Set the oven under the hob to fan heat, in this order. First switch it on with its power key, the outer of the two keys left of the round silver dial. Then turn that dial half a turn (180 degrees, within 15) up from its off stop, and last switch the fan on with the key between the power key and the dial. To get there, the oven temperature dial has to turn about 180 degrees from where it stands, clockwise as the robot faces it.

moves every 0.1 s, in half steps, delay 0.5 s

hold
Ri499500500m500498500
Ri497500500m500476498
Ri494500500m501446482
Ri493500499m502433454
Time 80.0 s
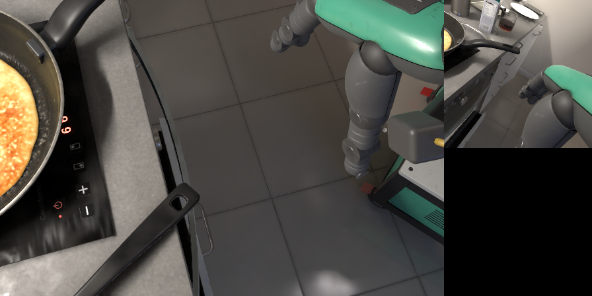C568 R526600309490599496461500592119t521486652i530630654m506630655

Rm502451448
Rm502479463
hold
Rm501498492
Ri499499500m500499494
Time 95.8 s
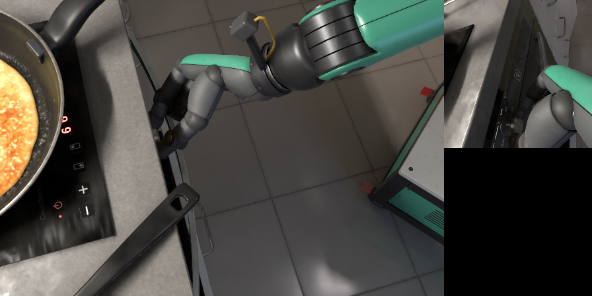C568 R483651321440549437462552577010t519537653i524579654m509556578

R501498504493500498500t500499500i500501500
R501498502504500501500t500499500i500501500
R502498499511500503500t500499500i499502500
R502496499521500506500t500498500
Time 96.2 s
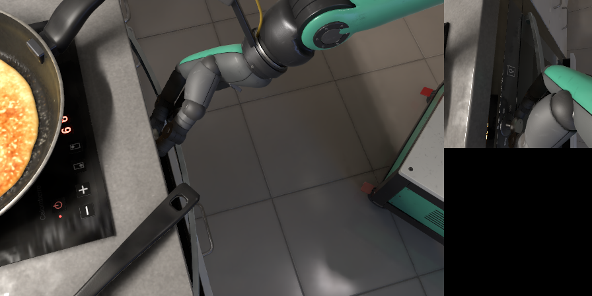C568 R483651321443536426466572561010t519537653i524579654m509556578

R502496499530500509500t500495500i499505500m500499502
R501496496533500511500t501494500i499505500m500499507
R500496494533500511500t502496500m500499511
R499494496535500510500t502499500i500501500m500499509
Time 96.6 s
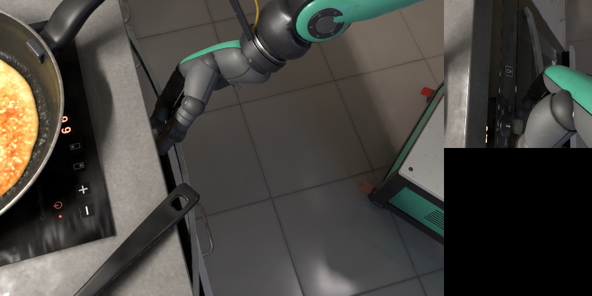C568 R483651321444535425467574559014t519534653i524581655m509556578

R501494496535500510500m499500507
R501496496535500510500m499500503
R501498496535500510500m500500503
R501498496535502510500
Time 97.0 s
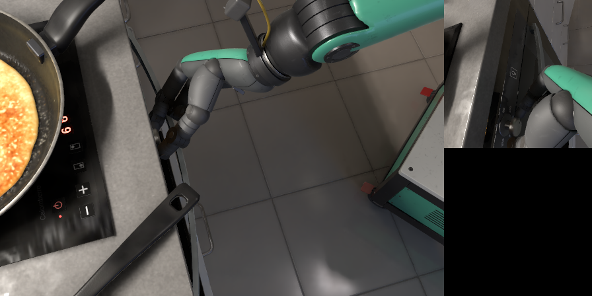C568 R483651321441547434463557573021t519529653i523586655m509554583

R503498495535502510500t501502500i500497500m500501502
R502496493533500511500t501508500i501491500
R501498497532500509500t500511500i501488500
R501496497521500506500t500501500i500499500
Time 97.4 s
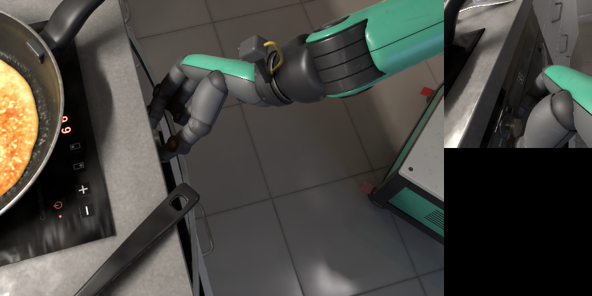C568 R483650321438558447459533585021t521529653i523587655m508554591

Rt500504499i500494498m500500498
R500500500t502513496i502486495m500499496
Rt502515496i502484495
Rt502510497i502489497m500500496
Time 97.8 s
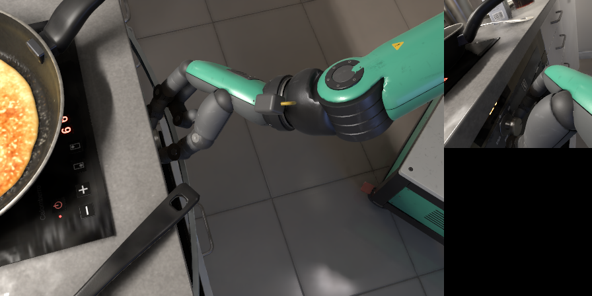C568 R483650320433564463458507590014t522534653i523582655m508555593

R500500500497500499500t502509498m500500496
R501500502492500496500m500500496
R501500502486500496500i501490497m500500496
R499502503477500495500
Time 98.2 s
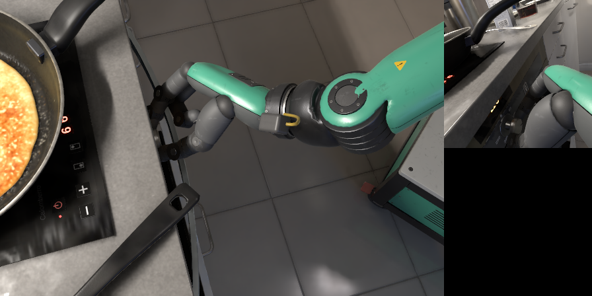C568 R483650320432565467458501591011t521536653i523580654m508554591

R499502504470500491500t502512497i501488497m500500496
R499502504465500490500t504515496i502486496m500500496
R499502504466500492500t504517495i502484495
R499502504468500491500t505519494i503481494m500501497
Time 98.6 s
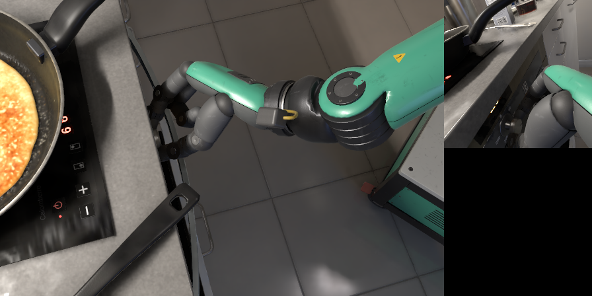C568 R483650321433565465458505591011t521536653i524580654m509554586

R499502504467500489500t505520494i503481494
R499502504467500489500
R499502504468500491500t506520494
R499502504468500491500
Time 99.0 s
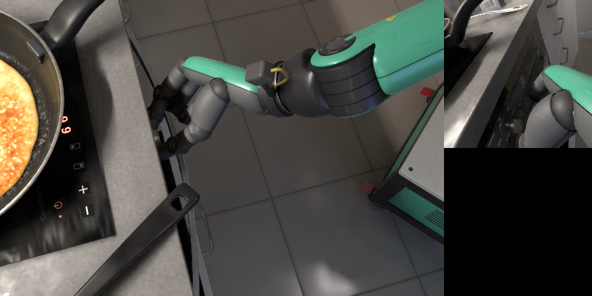C568 R483650321436560451459528587011t520536653i524579654m509554581

R499502504465500490500
R499502503465500490500
R499502503470500491500t505515496i502486496
R501500502482500495500t502505499i501495499
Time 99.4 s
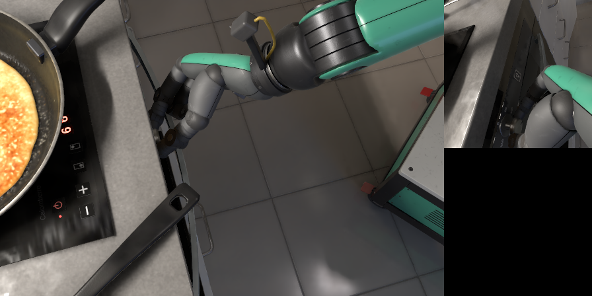C568 R483651321440550438462551577011t519536652i524579654m509555579

Rt500499500i500501500
R500498500504500501500t500499500
R499498498513500502500t500498500i499501500
R501498497523500505500t501498500i500502500
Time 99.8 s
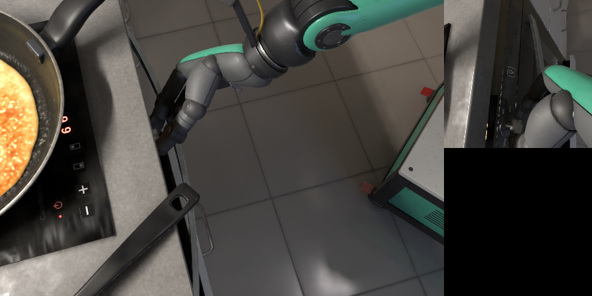C568 R483651321443537427466571562011t519536652i524579654m509555579

R501496497530500507500t501496500i500503500
R501496496532500509500t500497500
R501496496533500511500t500497500i499502500m500499503
R501496496533500511500t501498500i499502500m500500507
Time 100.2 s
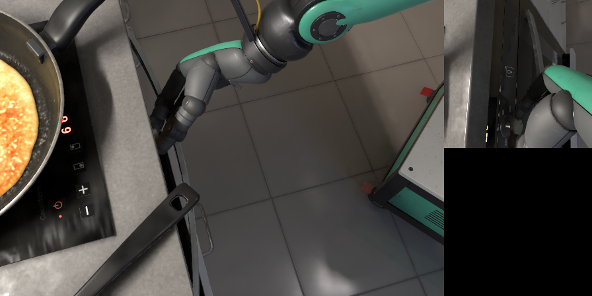C568 R483651321443536426467572561013t519535652i524581654m509555579

R501496496532500509500i499502500m500500507
R501496496532500509500i499502500m500500508
R501498497533502511500t501499501m500500507
R503498495533500511500m500500503
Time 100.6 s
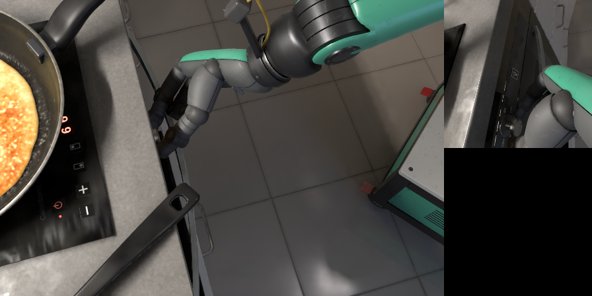C568 R483650321441548435463555575018t520531653i524584654m509555579

R503498495532500509500t501502500i500498500m500500504
R501498496532502509500t501508500i501493500
R501498496530500509500t500512500i501489500
R501496496519500507500t500501500i500498500
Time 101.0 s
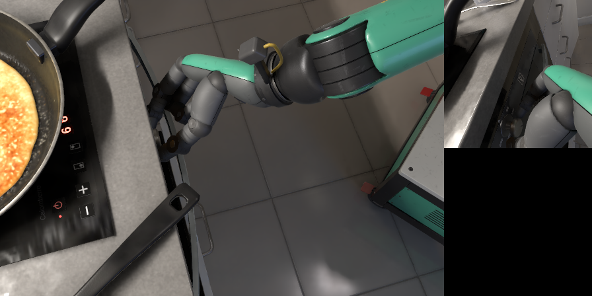C568 R483650321438558448459532585021t521530653i523586655m509555588

R500498500507500502500t500505498i500495498m500500498
Rt501514496i502486496m500499496
Rt502522493i503479493
Rm500500496
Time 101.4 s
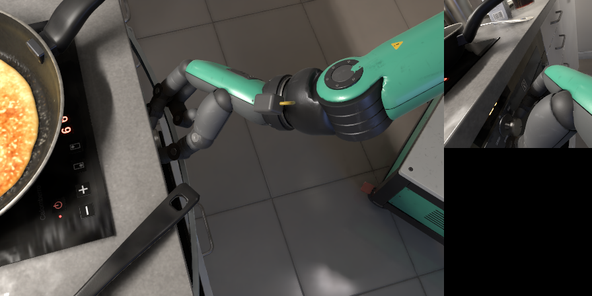C568 R483650320433565463458507590015t522533653i523583655m509554593

R501500502493502498500t502522493i503479493m500500496
R501500504484502495500m500500496
R500502506477500493500m500500496
R500504506470500491500t504521494m500500496
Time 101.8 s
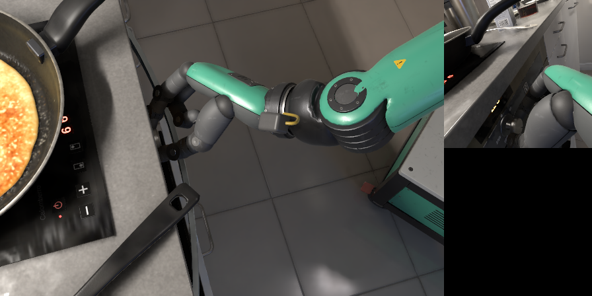C568 R483650320432565467457501590011t521536653i523580654m509554590

R502504506467500489500
R502504506465500490500t505522493m500500496
R502504506466500492500
R502504506466500492500
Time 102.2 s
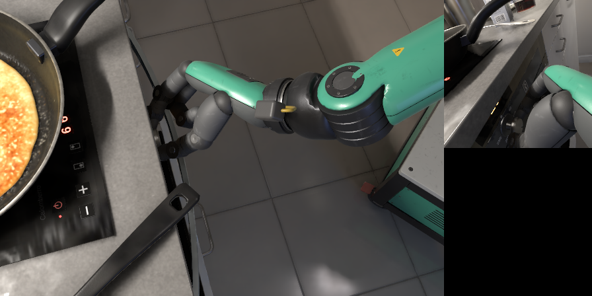C568 R483650320433564462458510590010t520537652i523580654m509554586

R502504506465500490500t506522493m500502498
R501504504465500490500
R501504504467500489500
R501504504469500489500
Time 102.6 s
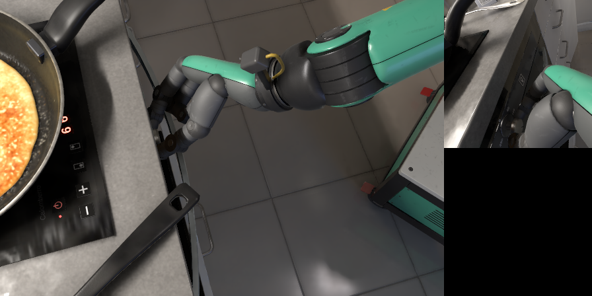C568 R483650321437557447460534585010t519536653i523579654m509554581

R501502504479500494500
hold
hold
Rt505517496i502485496
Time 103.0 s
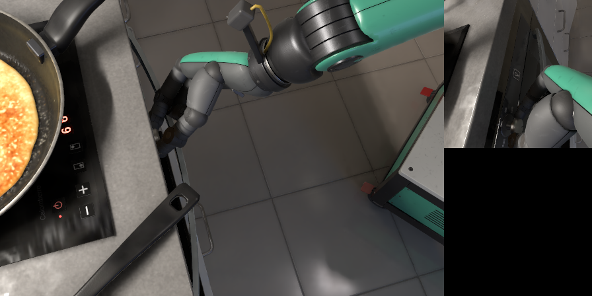C568 R483650321441547434463557574011t520536653i523579654m509556579

R503498501t502506499i501495499
Rt500499500i500501500
R505500503500500500500t500499500i500501500
R512500505501500504500t500498500i500501500
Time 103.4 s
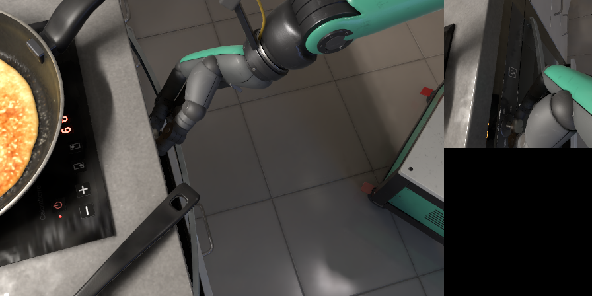C568 R483651321442540429465566566011t520536653i523579654m509556579

R520500504504500505500t500498500i500501500
R529500506504502507500t500494500i499505500m500499502
R535496506505502509500t501494500m500499507
R541490489505502509500i499504500
R537484463503502510500i500502500m500500507
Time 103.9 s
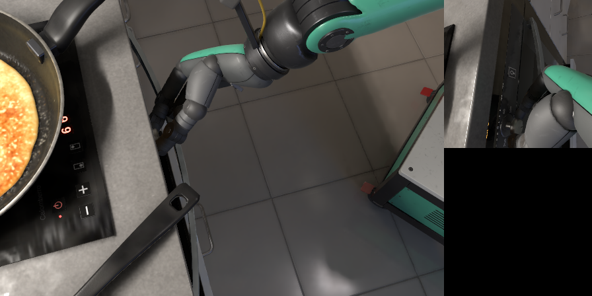C568 R483651321442541429465566566014t520535653i523581654m509556579

R528482435503502510500t501499500m500500507
R512482419505504509500i500501500
R492486427505502509500m500499504
R477492448505502509500m500500502
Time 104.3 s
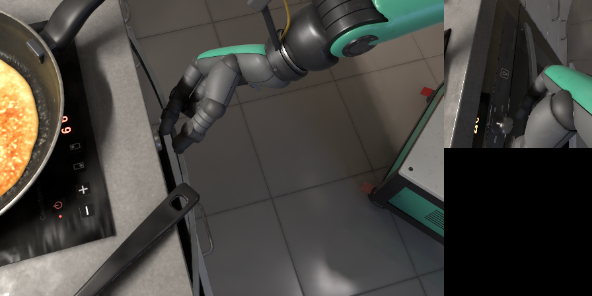C568 R489650323440540431462562569020t520530653i523585654m509555581

R476498470m500500502
R478500484501500504500
R481502493
R486500494
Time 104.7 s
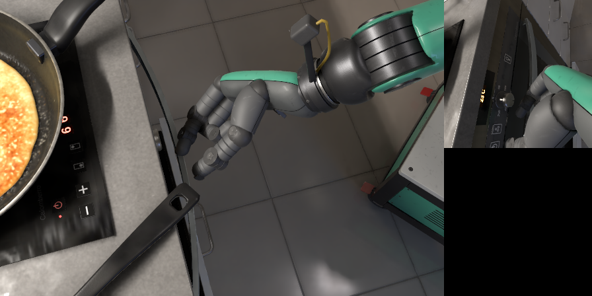C568 R495646310435538434460557572023t521528653i523587654m509555590

R489500497
R493500498
hold
R497496497i499503501
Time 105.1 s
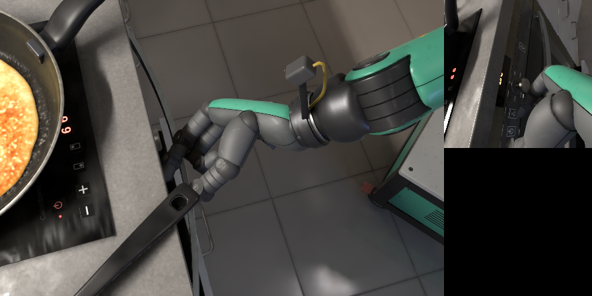C568 R490646302433537435458553574023t521528653i522588654m509554593

R511496501
R530494507
R551492515
R567482519t501497501i500503500
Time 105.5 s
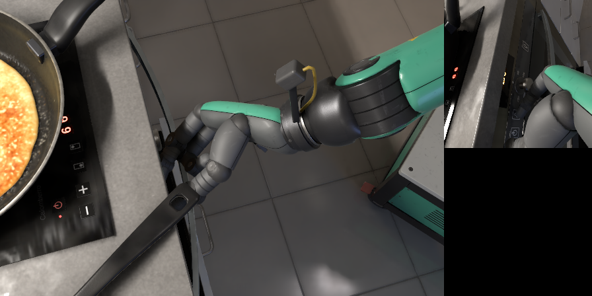C568 R488646302433537436458553574022t521528653i522586654m509554593

R578470522t500494501i499505500
R582462522t500494500
R574464521
R558468517
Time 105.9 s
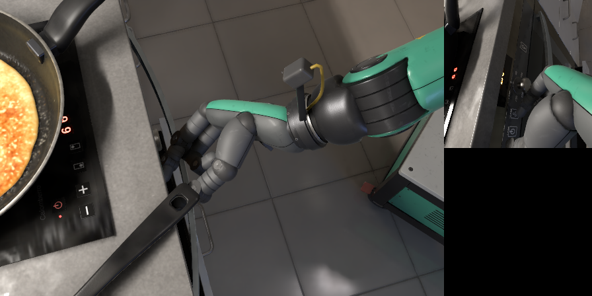C568 R491645303433537435458553574023t521528653i522589655m509554593

R530482509
R509494503
hold
hold
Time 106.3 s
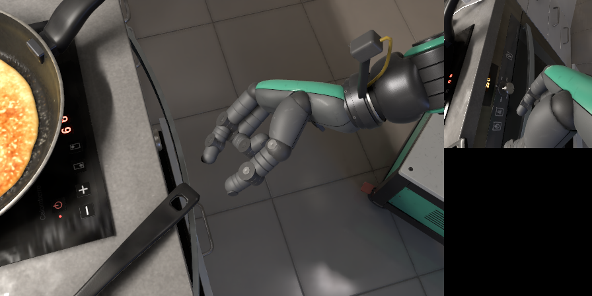C568 R507639307433537436458553574030t521523654i521593655m509554593

R500500500
hold
hold
hold
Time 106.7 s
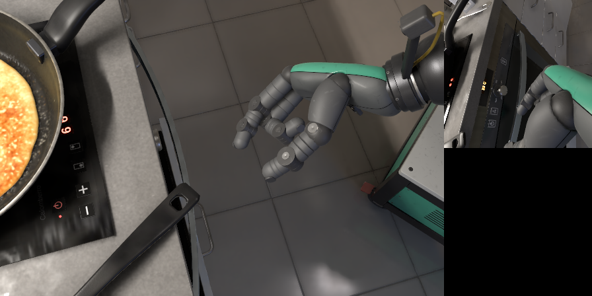C568 R515635310433537435458553574032t521521653i521594655m509554593

hold
hold
hold
hold
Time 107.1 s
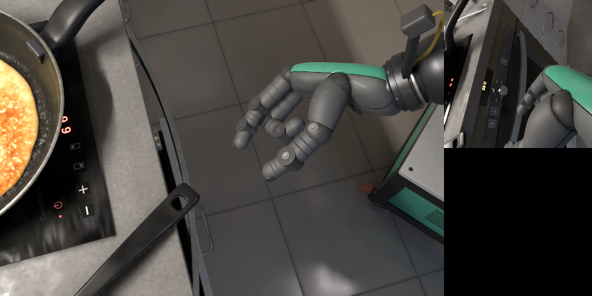C568 R515635310433536435458553574032t521521653i521594655m509554593

hold
hold
hold
hold
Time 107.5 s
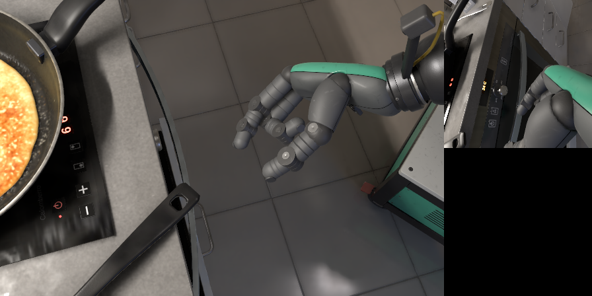C568 R515635310433536435458553574032t521521653i521594655m509554593

hold
hold
hold
hold
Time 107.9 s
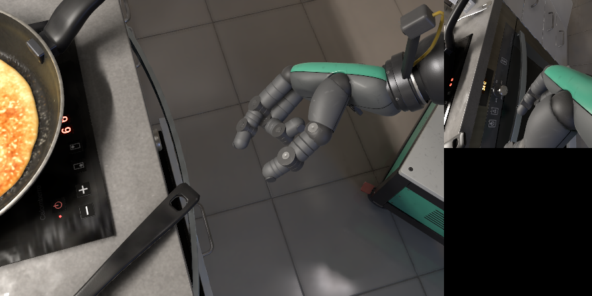C568 R515635310433536435458553574032t521521653i521594655m509554593

hold
hold
hold
hold
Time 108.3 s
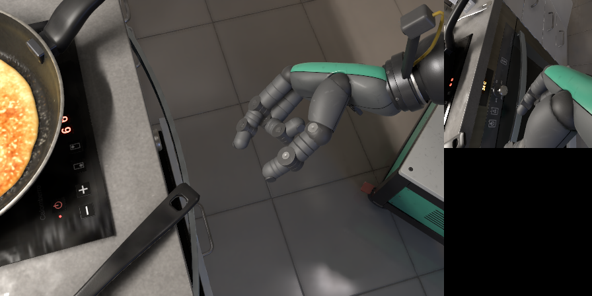C568 R515635310433536435458553574032t521521653i521594655m509554593

hold
hold
hold
hold
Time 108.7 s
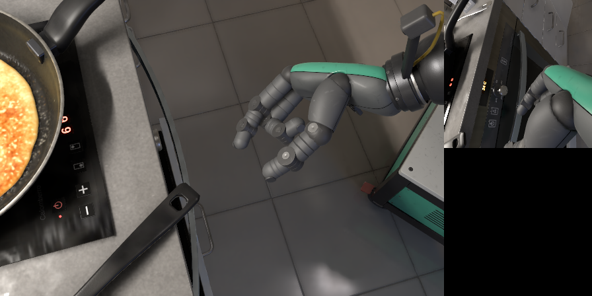C568 R515635310433536435458553574032t521521653i521594655m509554593

done
